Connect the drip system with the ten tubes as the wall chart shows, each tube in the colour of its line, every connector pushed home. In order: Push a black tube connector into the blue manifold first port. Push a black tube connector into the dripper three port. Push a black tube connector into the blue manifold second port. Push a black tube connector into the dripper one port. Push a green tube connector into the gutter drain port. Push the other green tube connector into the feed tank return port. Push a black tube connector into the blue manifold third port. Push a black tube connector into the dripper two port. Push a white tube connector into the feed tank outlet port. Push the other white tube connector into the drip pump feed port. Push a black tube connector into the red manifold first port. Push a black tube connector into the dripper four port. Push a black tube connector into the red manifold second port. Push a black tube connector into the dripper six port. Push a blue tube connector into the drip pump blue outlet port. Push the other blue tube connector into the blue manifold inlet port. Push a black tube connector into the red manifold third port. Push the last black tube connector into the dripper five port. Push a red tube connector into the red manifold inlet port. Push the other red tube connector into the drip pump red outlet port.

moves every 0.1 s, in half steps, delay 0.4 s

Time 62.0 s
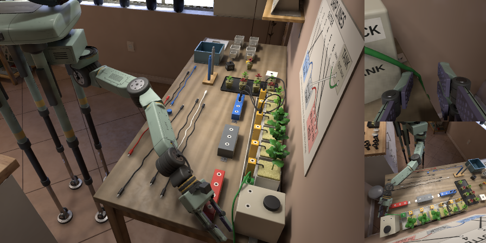C539 R530673340563547438431498428032e458636461

hold
hold
R491492511
R481482521498496499500
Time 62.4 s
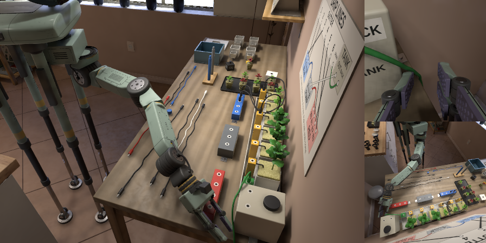C539 R530673340563547438431498428031e458636462

R477476528491488499500e518462536
R473476526481480501494e516474532
R478474526467468502500e514496524
R482470527452456500500e507514508
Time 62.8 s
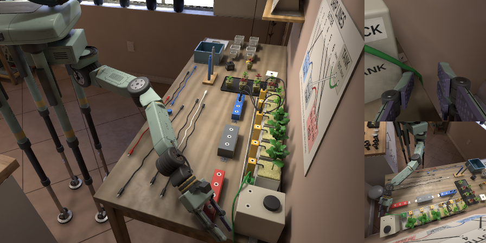C539 R530673340563547438431498428031e459635463

R489468523439452497500e494512483
R494474518435452497500e475498463
R501480510442460496500e466496450
R509484505453470494500e466504450
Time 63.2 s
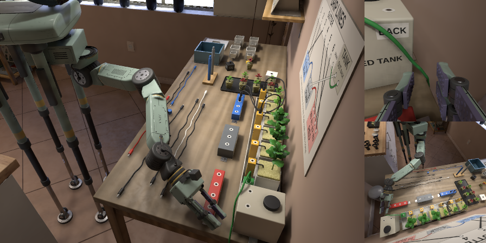C539 R525668346570541441439491421029e463630470

R513488501471480495500e471502462
R514496496488492497500e481498477
hold
hold
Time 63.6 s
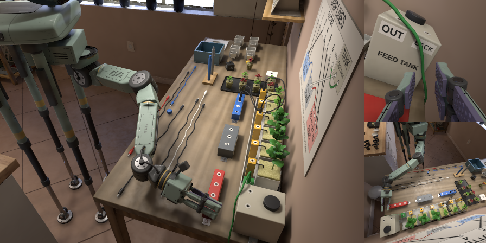C539 R523662352590515458470451418026e459631465

R498500499
hold
R500500500
hold
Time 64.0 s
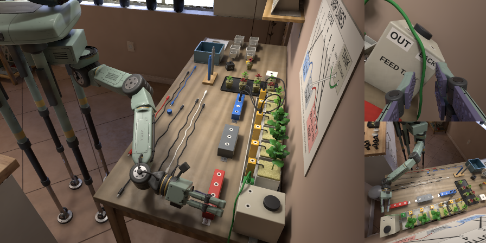C539 R526660352593507465476440424026e455631459

R507500500500496500496
R520498498499492497500
R525496496497492494500
R528496495496496491500
R525498496498500492500
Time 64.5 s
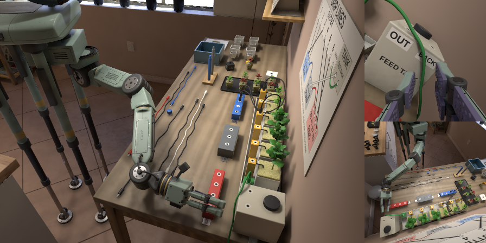C539 R526660352593507465476440424026e455631459

R521496496
R512500495
R508500498
R505500499
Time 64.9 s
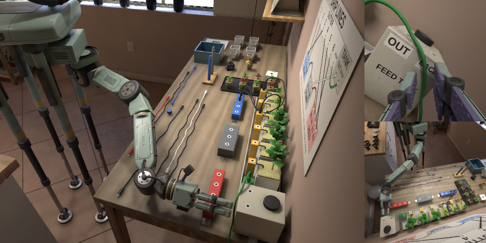C539 R532659351595502469476440424022e452635455

hold
hold
R505500499500500500490
R505500499500500500490
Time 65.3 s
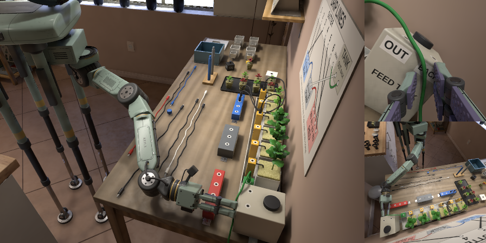C539 R534659350595501469476440424022e451637453

R505500499500500500490
R505500499500502500482
R504500500
hold
hold
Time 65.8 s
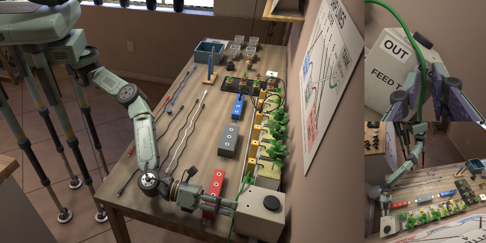C539 R534659350595500469476440424014e451638453

hold
hold
hold
hold
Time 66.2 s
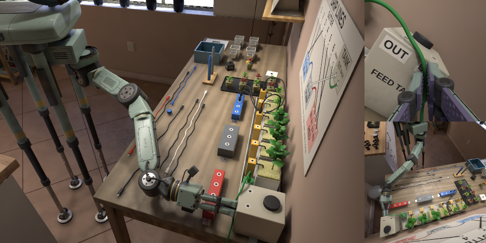C539 R534659350595500469475440424004e451638453

hold
hold
hold
R493492508503502511500
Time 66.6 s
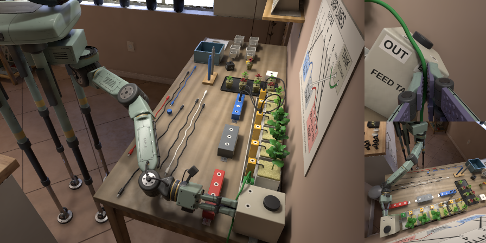C539 R534659350595500469475440424004e451637453

R484484516510506522500
R473474531517512531500
R467468541524518535500
R472460556532524537500
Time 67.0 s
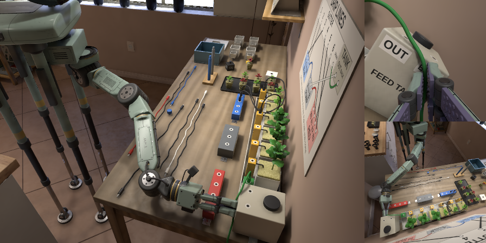C539 R534659350595501468476440424004e451637453

R480456567535526536500
R492454574534528529500e532456600
R500456576534530525500e534486593
R507458580535532523500e529500582
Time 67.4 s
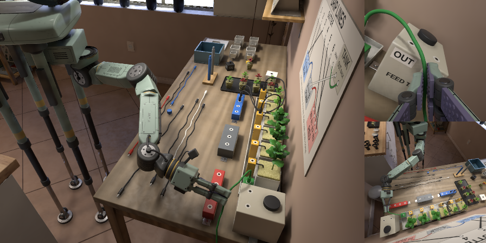C539 R529653357588527461480447418004e459623467

R507458583538536522500e518494568
R515468582539542520500e510494554
R526480582537548519500
R539498576530550515500
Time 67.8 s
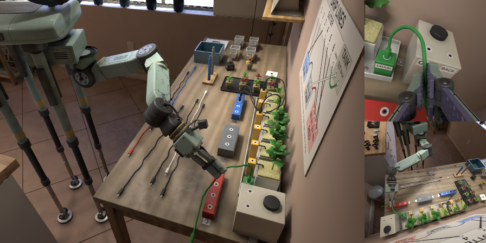C539 R527644373570555455471464411004e466612488

R548510572525548510500
R554524571519544507500
R552530565516540505500
R552530558517538503500
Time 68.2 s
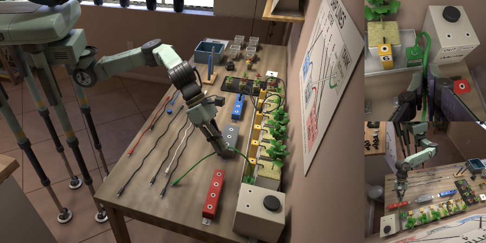C539 R531638391546575454447482417004e469611500

R550528550518538501500
R535520532513530501500
R524510519512518500500
R520504514512514500500
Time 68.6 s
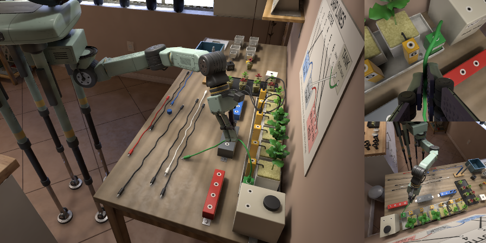C539 R543643406527584453423489437004e472617502

R510504510509512501500e461490408
Re482496464
R501502505e493500492
Re496502500
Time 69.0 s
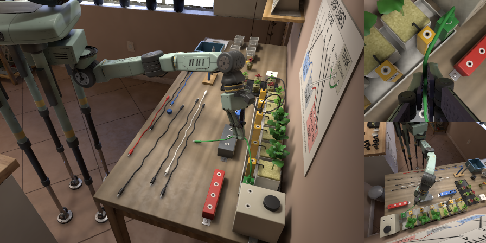C539 R550646412516589457412493453004e469619490

hold
hold
hold
hold
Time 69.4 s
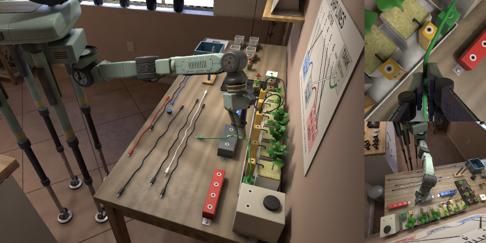C539 R550647414514590458410494457004e464617478

R503500499500488500517e520514537
R502498501501478498500
R490496510
R472490516501498498500
R455500525502502497500
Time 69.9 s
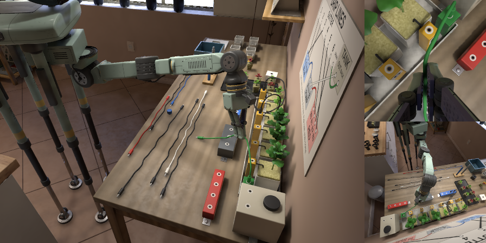C539 R550647413514590459410494456004e464617478

R444512532502500497500e526534603
R433524544501494498500
R423530553499490497500
R416542562501488498500
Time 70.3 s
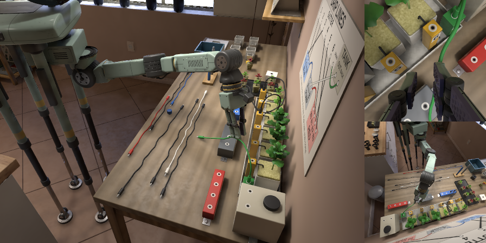C539 R549646415519590461415496448021e471622494

R414550565503488502500
R426550564506494506500
R442548561508502509500
R461546547508504509500
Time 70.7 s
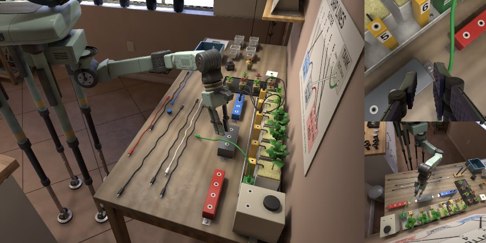C539 R534650424525589463417500444021e475629519

R478544529505504507500e495526525
R490532513504504505500e498524511
hold
hold
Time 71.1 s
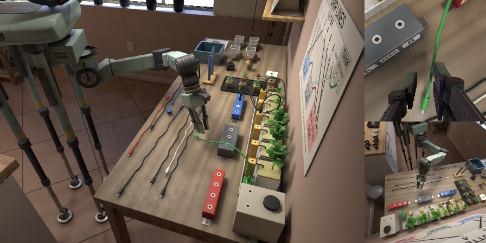C539 R517660438525591467420501440021e473636538

hold
R500500500
hold
hold
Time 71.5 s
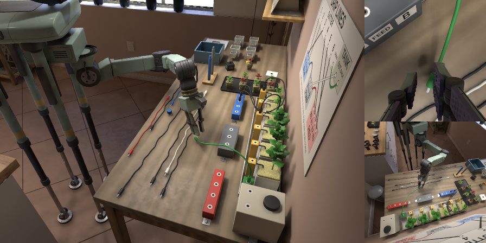C539 R515667442522593469418500442021e472640541

hold
hold
hold
R488494489500504500500
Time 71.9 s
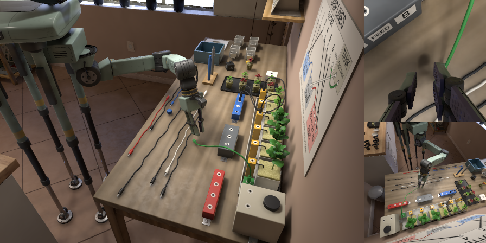C539 R515667442522593470418500442021e473640541

R475488479502510501500
R474490478507524504500
R481500482510538506500
R486508488510538506500
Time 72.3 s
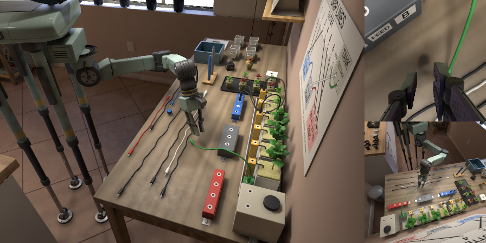C539 R515667442522593470418500442021e473640541

R491512492510530503500
R495508497506518501500
hold
hold
